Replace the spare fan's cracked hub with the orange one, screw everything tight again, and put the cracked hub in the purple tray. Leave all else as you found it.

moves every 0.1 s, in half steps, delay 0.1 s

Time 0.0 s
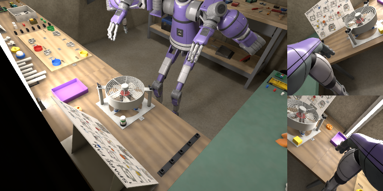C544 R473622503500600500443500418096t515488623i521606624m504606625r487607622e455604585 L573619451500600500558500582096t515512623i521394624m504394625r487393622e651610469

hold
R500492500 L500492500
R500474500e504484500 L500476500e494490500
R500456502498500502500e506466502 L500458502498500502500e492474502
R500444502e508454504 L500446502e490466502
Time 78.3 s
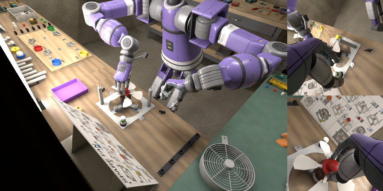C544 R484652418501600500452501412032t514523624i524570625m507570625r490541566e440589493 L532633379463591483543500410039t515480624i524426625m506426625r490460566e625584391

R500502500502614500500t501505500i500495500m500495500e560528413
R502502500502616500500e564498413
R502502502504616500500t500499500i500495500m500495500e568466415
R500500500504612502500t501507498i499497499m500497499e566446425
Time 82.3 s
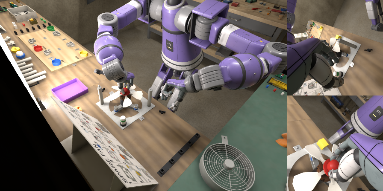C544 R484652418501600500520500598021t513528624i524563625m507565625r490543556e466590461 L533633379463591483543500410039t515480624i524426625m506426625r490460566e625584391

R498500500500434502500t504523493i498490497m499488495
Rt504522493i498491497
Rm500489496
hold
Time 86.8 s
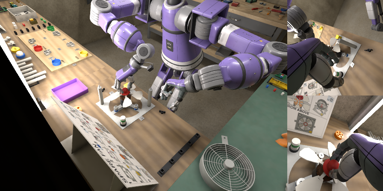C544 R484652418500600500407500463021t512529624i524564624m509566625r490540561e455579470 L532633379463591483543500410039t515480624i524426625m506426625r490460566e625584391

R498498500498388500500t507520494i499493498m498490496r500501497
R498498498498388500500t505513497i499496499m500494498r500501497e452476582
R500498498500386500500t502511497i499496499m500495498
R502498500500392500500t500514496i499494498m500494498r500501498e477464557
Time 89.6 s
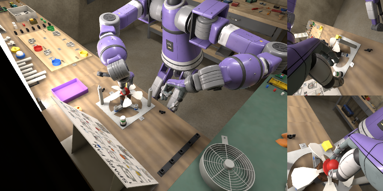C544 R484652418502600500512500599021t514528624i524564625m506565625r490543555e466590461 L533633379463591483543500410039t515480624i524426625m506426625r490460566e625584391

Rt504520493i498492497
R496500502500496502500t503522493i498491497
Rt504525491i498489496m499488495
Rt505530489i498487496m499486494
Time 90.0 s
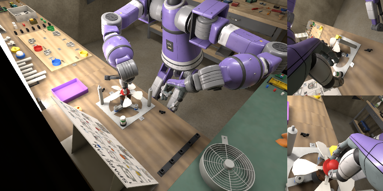C544 R484652418501600501491500600021t514528624i524564625m506565625r490543555e468589459 L532633379463591483543500410039t515480624i524426625m506426625r490460566e625584391

hold
R496494500t504527490i498489496m500488495
R496490500t504525492i498490497m500489496
R498492500t504524492m500490496
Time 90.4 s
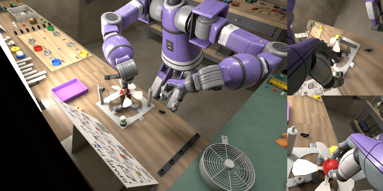C544 R484651418501600501491499600021t514528624i524564625m506564625r490543555e468589459 L532633379463591483543500410039t515480624i524426625m506426625r490460566e625584391

Rt503522493i498490497
R500500500
Rt503521493m500490496
Ri499490497
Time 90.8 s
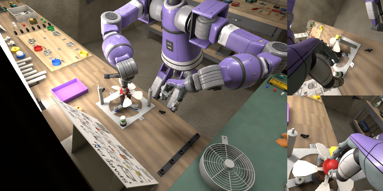C544 R484650418500600500491500600021t515528624i523565625m506565625r490543555e468588459 L532633379463591483543500410039t515480624i524426625m506426625r490460566e625584391

Lt500504501i499495501m500504498
Lt500513502i497485502m499519487
Lt499524500i495475500m499526471
Rt502520494 Lt500527498i495474497m500525456
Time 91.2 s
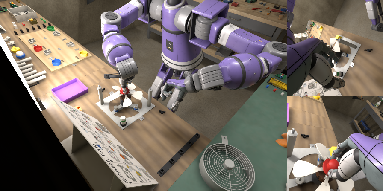C544 R484650418500600500491500600021t515528624i524565625m506565625r490543555e468588459 L532633379463591483543500410046t515488626i522416627m505438617r490460566e625584391

Lt500520497i494483496m501513467
Lm501502482
Lm501500492
Li499499500
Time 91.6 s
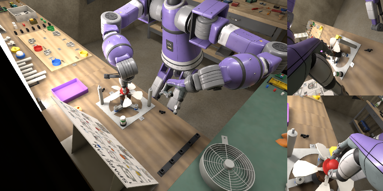C544 R484650418500600500491500600021t515528624i524565625m506564625r490543555e468588459 L532633379463591483543500410071t515512623i516395624m506456577r490460566e625584391

hold
Rt501520494
hold
Rm500491496 Lt500493501i500503501
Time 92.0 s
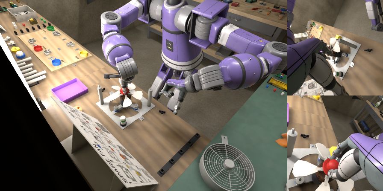C544 R484650418500600500491500600021t514528624i524565625m506565625r490543555e468588459 L532633379463591483543500410072t515512623i515394624m506456574r490460566e625584391

R500494500i498491497 Lt500487502i500508502
R500484500 Lt500485501i500511502
R500464500e496474502 Lt500494500i500512501
R498448506e490458504 Lt500497500i500504500
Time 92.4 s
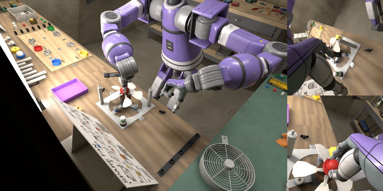C544 R484647418500600500491500600021t514528624i524565625m506565625r490543555e467586459 L532633379463591483543500410051t515498625i515406626m506456574r490460566e625584391

R490446533e465452526 Lt500498500i500503500
R477456563e442448549 L498500502t500498500i500499500
R468474588500500500500e429454568 L483500519t500493500i500505500m500500499r500500499
R465492602e426470578 L466504540t500499500i500501500m499500500r501500500
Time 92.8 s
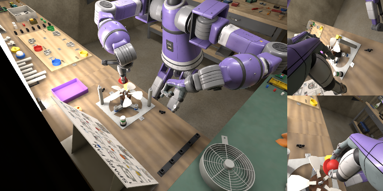C544 R481638426500600500491500600021t514528624i524565625m506565625r490543555e461578464 L532633379463591483543500410049t515496625i515408626m506456574r490460566e625584391

R463500608e430472586 L453506556i500499500
R463502608e440466587 L443504567t500493500i500507500m500500499r500500499
R465508606e450474585 L438504573t500501500i500501500m501500500r500500501
R467524600e454498582 L434506579t500497500i500502500r499500500
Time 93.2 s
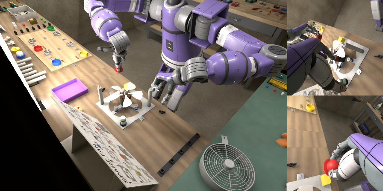C544 R474638448500600499491501600021t514528624i524565625m506565625r490543555e447571481 L522634392463591483543500410042t515492625i515412626m506456574r490460565e620585388

R475556571e469522554 L430506582t500504500m500500501r500500501
R486588539 L430506580
R495606514 L432510577t500503500
R498608504 L432514575
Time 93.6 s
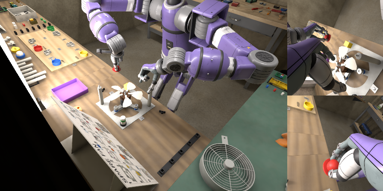C544 R469654461500600500491500600021t514528624i524565625m506565625r490543555e440578492 L506636410464591482543500410045t515494625i515412626m506456574r490460566e602589380

R500600502e507558484 L433532563
R500584500e507554490 L438550541
R502566500e506548494 L451562518
R502550500 L466562502
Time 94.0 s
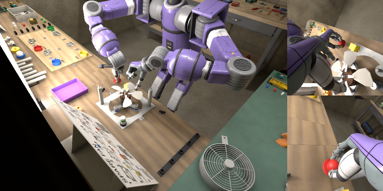C544 R469671462500600501491499600021t514528624i524565625m506565625r490543555e441588490 L494643420464591483543500410046t515495625i515412626m506456574r490460566e589593377

R500526500 L484538495
hold
hold
hold
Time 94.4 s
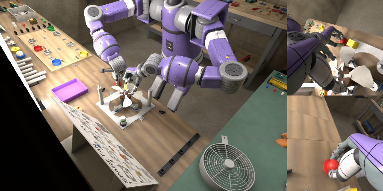C544 R470676462500600500491500600021t514528624i524565625m506565625r490543555e442593489 L491650420463591483543500410046t515495625i515412626m506456574r490460566e584598378

Rt502515496i499493498m500493497 L494518496500492500500
Rt501505499i499498499m500497499 L488534495500486500500
Rt500499500i500501500m500501500 L486542493500488500500
Rt500499500i500501500m500501500 L484540493498492500500
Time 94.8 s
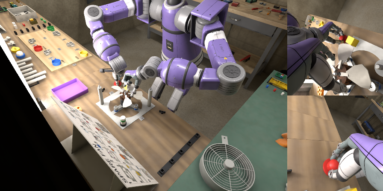C544 R470676462500600500491500600023t514527624i524565625m506565625r490543555e442593489 L489654419464591481548500412046t515495625i515412626m506456574r490460566e583600378

Rt500498500i500502500m500502500 L486536493
R500498500t500498500i500502500m500502500 L490528495
R500484500t500497500i500504500m500504500 L496516496
R500464500t500497500i500503500m500503500
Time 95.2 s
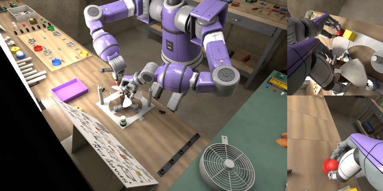C544 R470676462500600500491500600028t514525624i524568625m506568625r490543555e442593490 L486661418465591479550499414046t515495625i515412626m506456574r490460566e581604379

R500448500t501498500i500501500r500498505
R498444500r500498508
R500464500i500500501r500498508
R500486500r500499506
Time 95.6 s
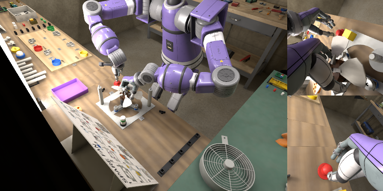C544 R469665462500600500491500600032t514523624i524570625m506570625r490541562e440587492 L486661417465591479550499414046t515495625i515412626m506456574r490460566e581604379

Ri500501500
Lt500499500
Rr500500501 Lt500497500i500502500
hold
Lt500497500
Lt500497500i500502500
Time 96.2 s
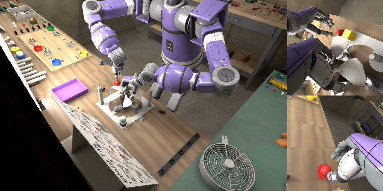C544 R469665462500600500491500600033t515523624i524571625m506570625r490540566e440587492 L486661417465591479550499414041t515491625i515414626m506456574r490460566e581604379

Li500502500
Lt500497500i500502500
Li500503500
Lt500497500
Lt500497500i500503500
Lt500497500i500498500
Lt500497500
Lt500499500i500501500
Lt500494499i500508499m500500498r500500498
L498500500t501488498i501515498m500500497r500500497
Lt501485498i501515498m500500497
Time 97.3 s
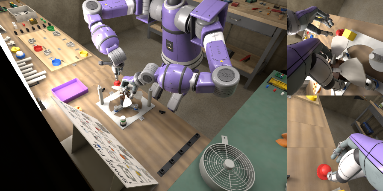C544 R469665462500600500491500600033t515523624i524571625m506570625r490540566e440587492 L487661417465591479550499414035t515487625i515416626m506456574r490460566e581604379

Lt500483497i501516498m500500497r500500497
Li501516498m500500497r500500497
Lm500500497
Lm500500497r500500497
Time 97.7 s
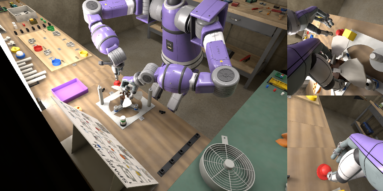C544 R469665462500600500491500600033t515523624i524571625m506570625r490540566e440587492 L486661417465591479550499414033t515486624i515418625m506456570r490460562e580604379

hold
R500498498500502500500t500497500i500503500m501503500 Lt501483498m500500497r500499497
R494492496500516500500t500492500i500508500m501509500 L500494500
R488488495500530500500t500486500i500514500m500514500e495490512 L500488500m500500497r500499498
R484484495500538500500t501483500i500517500m500517500 L500478500
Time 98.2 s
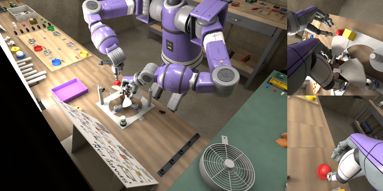C544 R469664461500600500495500600038t514520624i524574625m506573625r490540566e440587492 L486661417465591479550499414033t515486624i515418625m506456566r490459558e580604379

R484484493500540500500t501484500i500516500m500516500 L500472500m500499498r500499499
R486484495500540500500 L500458500
R486484495500540500500 L500444500
R486484495500538500500t500498500 L500426500502496500500e502462492
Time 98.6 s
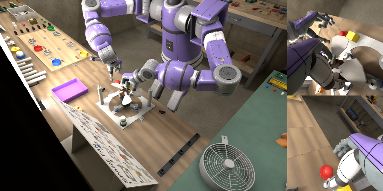C544 R465660460500600500527500596077t515501625i524593625m506594625r490540566e438585497 L486654417465591479550499414034t515486624i515418625m506455563r490458556e581600378

R484484493500538500500 L506416494502490500500e506456494
R484482493500538500500 L523424475500486500500e536460496
R484482493500540500500 L546446452500482500500e566468503
R486484493500540500500 L563472433500482500500
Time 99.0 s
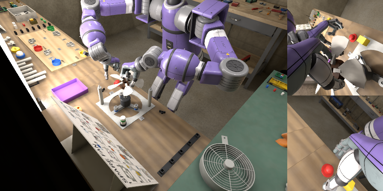C544 R462657459500600500549500587079t515500625i524594625m507594625r490540566e437584500 L488640415466591477555500417034t515486624i515418625m506455563r490458556e584593377

R486484495500538500500e493492522 L568492425500484500500
R484482495500538500500e493490522 L570500420500484500500
R484484493500540500500e493492524 L570500420500484500500
R486484493500538500500e495494524 L570498422500484498500
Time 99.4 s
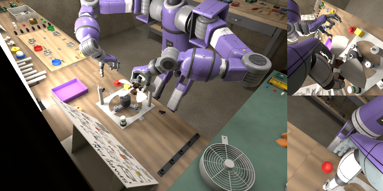C544 R459654457500600500572500569079t515500625i524594625m507594625r490540566e436583505 L502636400469591473565500424034t515486624i515418625m506455563r490458556e603589380

R484482493498540500500e495494524 L570498422500484498500
R484484495500540500500e495494526 L570502422500484500500
R484486495500540498500e493498528 L570510424500484500500
R486482493500538498500e495494526 L559532437498482500500
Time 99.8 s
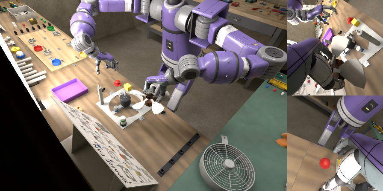C544 R456651456500600500589500546079t515500625i524594625m507594625r490540566e435582510 L516636384472591470574500432034t515486624i515418625m506455563r490458556e618586387

R486482493500538500500 L542562454500482498500
R484482493500538502500 L521588473500482498500
R484486495500538500500 L507602490500484500500
R484486493500538500500 L498600500498484500500
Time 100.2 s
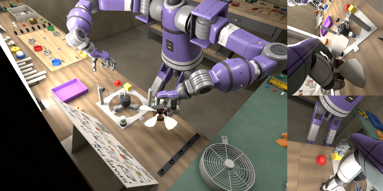C544 R453647454500600500599500517079t515500625i524594625m507594625r490540566e434581517 L526650373477591467582500443034t515486624i515418625m506455563r490458556e624587391

R486486493500540500500 L498600504500484500500
R486486493500540500500e499490528 L498588504500490500500
R486486491498538500500e499488526 L500574502500494500500
R485486489498538500500e499492524 L500558500
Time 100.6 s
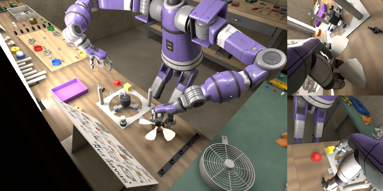C544 R449643453500600500599500488079t515500625i524594625m507594625r490540566e434579523 L526670373480591465587500451034t515486624i515418625m506455563r490458556e619592388

R488490491500538498500e499498522 L500542500
R485488489500540500500e501492524 L500520500
R485488489500540500500 L500508502
R487490489500538500500
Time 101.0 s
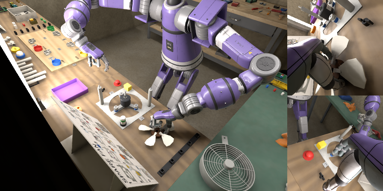C544 R447641451500600500593500464079t515500625i524594625m507594625r490540566e434578526 L526677373480591464588500452034t515486624i515418625m506455563r490458556e618595388

R485492485500538500500
R472486463498540500500
R461482440498538500500e501484472
R454486418500538500500
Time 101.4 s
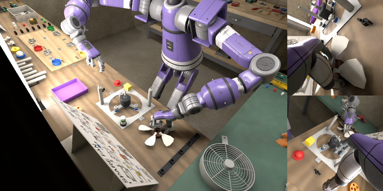C544 R443639446500600500579500439079t515500625i524594625m507594625r490540566e434577529 L526677373481591464588500452034t515486624i515418625m506455563r490458556e618595388

R453494404500538500500
R455502396500540500500
R455504398500538500500e512502415
R457512404498538502500e516502419
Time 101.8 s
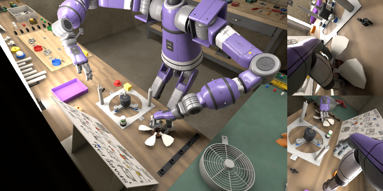C544 R432637425501600500556500417079t515500625i524594625m507594625r490540566e435576510 L526677373481591464588500452034t515486624i515418625m506455563r490458556e618595388

R464524412498538502500
R470546425500540500500
R477570441500540500500
R484588459498538502500
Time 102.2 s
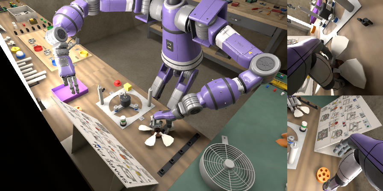C544 R425642409501600500534500406079t515500625i524594625m507594625r490540566e438579498 L526677373481591464588500452034t515486624i515418625m506455563r490458556e618595388

R491600470498536502500e512538467
R495596482500526502500e513538471
R498580490500514502500e513540477
R500550496500506500500
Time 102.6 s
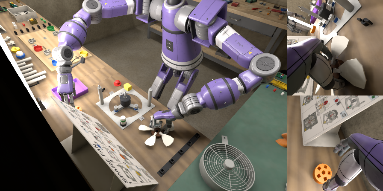C544 R423661402500600500511500401079t515500625i524594625m507594625r490540566e441587491 L526677373481591464588500452034t515486624i515418625m506455563r490458556e618595388

hold
hold
hold
R502522502t500502500i500496500m500497500 Lt501487498i501512499r500499499
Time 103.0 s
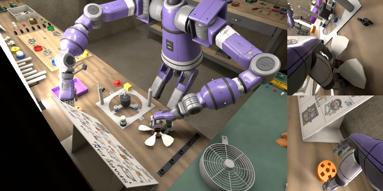C544 R423667402500600500508500400079t515500625i524594625m507594625r490540566e442591489 L526677373481591464588500452034t515486624i515418625m506455563r490458556e618595388

R502542504t500504500i500494500m500495500 Lt500496500i500504500r500499500
R502552502t500504500m500495500 Lt500501500i500499500r500501500
R500542500500500502500t500504500m500496500 Lt500501500i500499500r500501501
R502528502t500505500i500497500 Lt500502500i500498500
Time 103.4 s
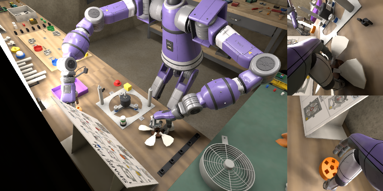C544 R423673402500600500508500400072t515503625i524589625m506590625r490540566e443596488 L526677373481591464588500452035t515487624i515417625m506455563r490457556e618595388

R500510502t500501500i500499500 L502498500t500502500i500498500
Rt500505500i500497500m500497500 L504482506t500507500i500495500m500500502r500500501
Rt499500500i500501500m499500500 L507464514t500508500i500494500m500501505r500501505
Rm500501500 L511448521t500506500i500496500m500502507r500501505
